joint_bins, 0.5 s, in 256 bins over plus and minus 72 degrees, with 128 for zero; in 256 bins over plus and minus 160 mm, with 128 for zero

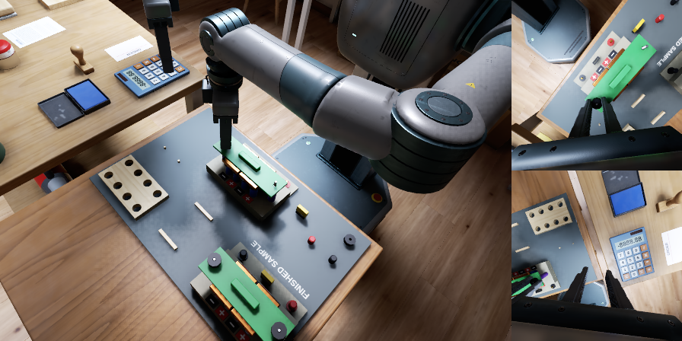R joints 113 57 -106 117 -78 87 -98, 524 -318 196, 0 0 -100, -42 -91 0, 42. L joints 94 5 -95 97 -87 85 -128, 525 -96 114, 0 0 -100, 65 76 0, 23. Torso joints 579. Camera 825 264 662, -44 -37 -82, -73 68 8

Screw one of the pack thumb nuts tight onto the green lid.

128 128 128 128 128 128 128 84 127 128 129 128 127 129 87 0 128
